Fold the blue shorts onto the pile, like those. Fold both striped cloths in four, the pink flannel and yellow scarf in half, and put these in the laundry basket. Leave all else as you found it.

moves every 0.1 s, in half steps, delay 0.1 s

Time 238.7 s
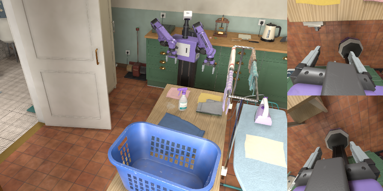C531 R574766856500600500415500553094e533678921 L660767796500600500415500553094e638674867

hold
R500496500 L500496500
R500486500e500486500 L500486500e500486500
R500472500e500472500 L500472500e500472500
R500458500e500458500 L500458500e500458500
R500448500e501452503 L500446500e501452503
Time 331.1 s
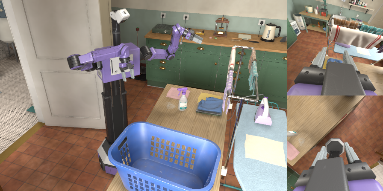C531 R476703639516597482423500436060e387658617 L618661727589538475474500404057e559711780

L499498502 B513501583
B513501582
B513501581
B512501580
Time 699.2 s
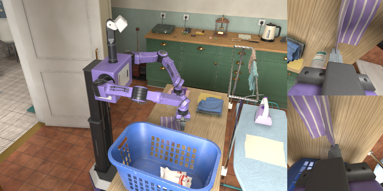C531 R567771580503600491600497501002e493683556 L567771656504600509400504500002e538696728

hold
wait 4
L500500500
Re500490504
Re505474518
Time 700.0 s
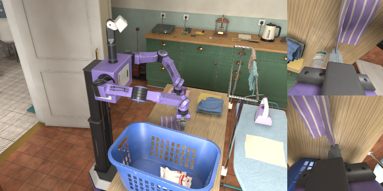C531 R567771580503600491600497501002e494682556 L567771656503600509400503500002e538696728

Re507464528
Re507462532
Re505466531
hold
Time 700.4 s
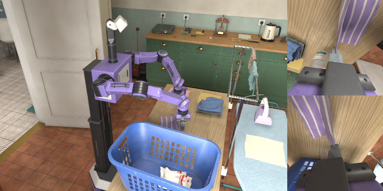C531 R567771580503600491600497501002e495676562 L567771656503600509400503500002e538696728

hold
hold
hold
hold
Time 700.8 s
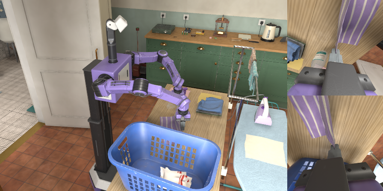C531 R567771580503600491600497501002e495675563 L567771656503600509400503500002e538696728

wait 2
R504514502503500499500 L501514503499500497500
R505528504 L505528504
R504536506 L502536505498500495500
R498534504501500498500 L498534504497500492500
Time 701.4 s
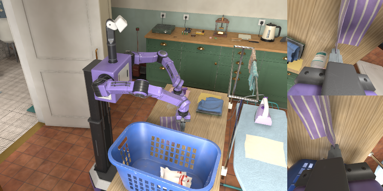C531 R567774580503600492600497500002e496677563 L567774656504600508400505500002e538697729

R488530503500500496500 L487532505497500488500
R472528504498500495500 L473528505499500484500
R461528504496500494500 L461526504500500480500
R454528505494500493500 L455528506500500480500
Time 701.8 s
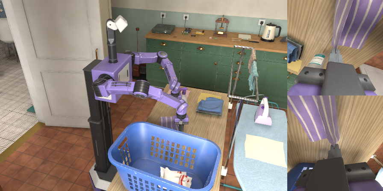C531 R563781581506599491600494500002e496677563 L563780657514599507401514499002e537699731

R454530503494500493500 L454532505500500480500
R456532504495500491500 L455534506500500480500
R459536503494500493500 L458536505500500480500e496524498
R459536503494500493500 L461536504500500480500
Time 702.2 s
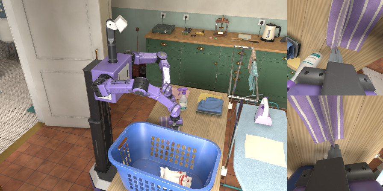C531 R555787582511599488599489501002e495673564 L555787658527596507404527499002e536702732

R462536502494500493500 L463536503500500480500
R466536502495500491500 L466536502500500480500
R469536501495500491500 L468536503499500482500
R473536501495500491500 L471536502499500482500
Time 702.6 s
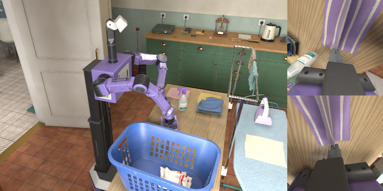C531 R548794582516597485599484501002e497671569 L548794659538592508408538499002e536707730

R475534502496500494500 L473534501500502485500
R478532501496502494500 L478534501500500485500e496532485
R480532500496502494500 L479532502501500487500
R480530500496500494500 L482528501501500489500
